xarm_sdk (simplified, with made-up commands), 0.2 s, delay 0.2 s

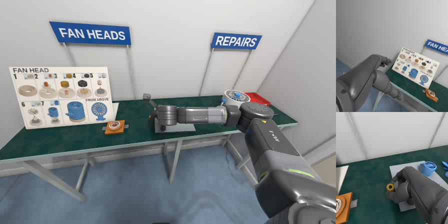R 591 -165 63, 44 41 -80, 68 -73 0, 10, tips 15 30 124, 15 66 125, 7 45 63, -10 42 56, -22 42 51. L 380 437 285, 58 -64 -50, -80 -56 -22, 96, tips 15 12 123, 21 -106 124, 4 -106 125, -13 -107 122, -28 -104 102. Base. Head -25 32. Camera 152 -36 482, 68 -35 -64, -41 -91 6
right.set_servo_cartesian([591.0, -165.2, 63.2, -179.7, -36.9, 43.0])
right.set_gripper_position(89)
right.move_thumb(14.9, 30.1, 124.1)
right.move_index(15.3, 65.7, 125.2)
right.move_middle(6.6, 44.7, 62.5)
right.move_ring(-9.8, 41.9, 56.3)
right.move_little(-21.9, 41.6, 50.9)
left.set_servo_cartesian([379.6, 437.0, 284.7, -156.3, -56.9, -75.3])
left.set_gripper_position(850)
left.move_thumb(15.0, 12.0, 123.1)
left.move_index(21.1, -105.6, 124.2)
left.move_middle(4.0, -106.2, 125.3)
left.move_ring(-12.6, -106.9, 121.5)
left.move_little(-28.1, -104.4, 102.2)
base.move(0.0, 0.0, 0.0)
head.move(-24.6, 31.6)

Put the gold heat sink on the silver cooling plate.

right.set_servo_cartesian([618.6, -66.2, 66.1, -179.9, -37.2, 54.5])
right.set_gripper_position(0)
right.move_thumb(16.0, 43.4, 120.1)
right.move_index(17.2, 52.3, 121.2)
right.move_middle(6.6, 44.7, 62.3)
right.move_ring(-9.8, 42.5, 55.8)
right.move_little(-21.5, 41.7, 50.7)
left.set_servo_cartesian([379.7, 437.2, 284.7, -156.2, -56.9, -75.5])
base.move(0.0, -0.1, 0.0)
